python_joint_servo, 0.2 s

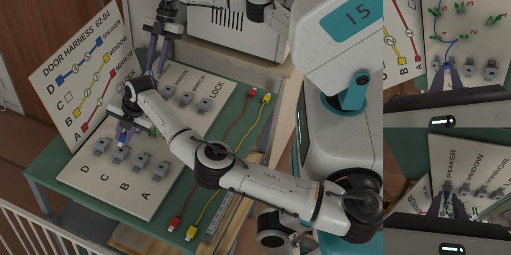R joints 89 56 -96 43 -52 82 -84, 577 -437 78, 19 52 -83, -93 37 2, 32. L joints 93 -13 -95 39 -93 71 -48, 624 -113 89, 30 -15 -94, -93 19 -33, 19. Torso joints 320. Base. Camera 339 754 1144, 6 -66 -75, -100 -9 0
right.servo_j([1.550, 0.969, -1.671, 0.750, -0.907, 1.430, -1.474])
right.gripper.move(0.032)
left.servo_j([1.618, -0.230, -1.652, 0.687, -1.628, 1.241, -0.845])
left.gripper.move(0.019)
torso.move(0.320)
base.move(0.000, 0.000, 0.000)

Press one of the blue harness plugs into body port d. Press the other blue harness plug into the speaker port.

right.servo_j([1.646, 0.981, -1.736, 0.844, -1.048, 1.454, -1.367])
left.gripper.move(0.000)
